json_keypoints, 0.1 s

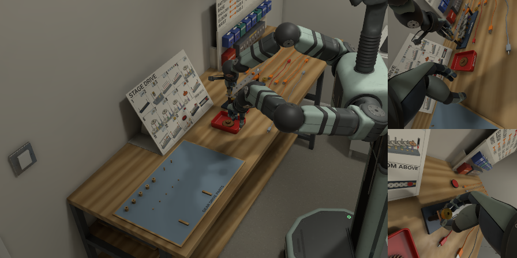R 536 -300 102, 0 0 -100, -5 -100 0, 29, tips 13 19 104, 20 60 105, 5 60 105, -8 34 55. L 496 -22 139, 0 0 -100, -45 89 0, 40, tips 13 -13 105, 20 -65 105, 6 -66 106, -9 -34 55. Base. Camera 479 1378 1203, 11 -78 -62, -99 -9 -7
{"right": {"points": [536.5, -300.1, 222.4, 537.6, -275.3, 102.4, 535.3, -324.2, 102.3], "thumb": [12.5, 18.6, 104.2], "index": [19.8, 60.3, 105.3], "middle": [5.3, 60.0, 105.1], "ring": [-8.1, 33.6, 54.5]}, "left": {"points": [496.3, -21.7, 258.7, 482.9, 4.9, 138.6, 510.1, -49.0, 138.8], "thumb": [12.8, -12.6, 104.8], "index": [20.0, -65.5, 105.3], "middle": [5.7, -65.5, 105.6], "ring": [-8.5, -33.7, 55.3]}, "base": [0.0, 0.0, 0.000]}

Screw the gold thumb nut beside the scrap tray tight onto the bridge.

{"right": {"points": [537.2, -300.8, 222.7, 527.0, -278.2, 102.8, 546.7, -323.0, 102.7], "thumb": [11.9, 18.2, 104.2], "index": [19.8, 60.0, 104.9], "middle": [5.3, 59.4, 105.0], "ring": [-8.1, 33.6, 54.7]}, "left": {"points": [496.2, -22.2, 258.7, 482.8, 4.6, 138.6, 510.1, -49.4, 138.8], "thumb": [13.0, -11.8, 104.8], "index": [20.0, -65.7, 105.2], "middle": [5.7, -65.6, 105.6], "ring": [-8.5, -33.7, 55.4]}, "base": [0.0, 0.1, 0.000]}
